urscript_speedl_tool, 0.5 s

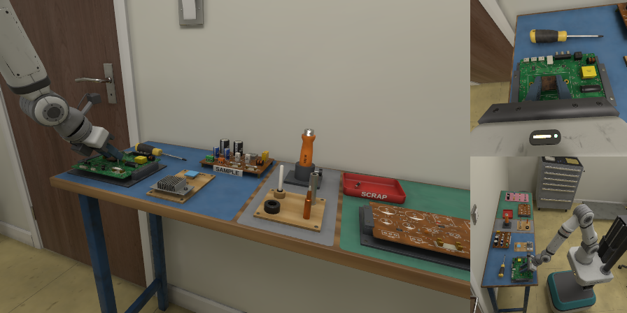R -340 253 711, 26 71 66, 93 1 -38, 29. Base. Camera 294, 1 33 94, 100 -2 0

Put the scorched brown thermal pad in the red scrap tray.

speedl(in_tool([0.070, 0.131, -0.080, -0.12, 0.08, 0.17]), a=5)
rq_move(194)
set_base([0.000, 0.000, 0.000])
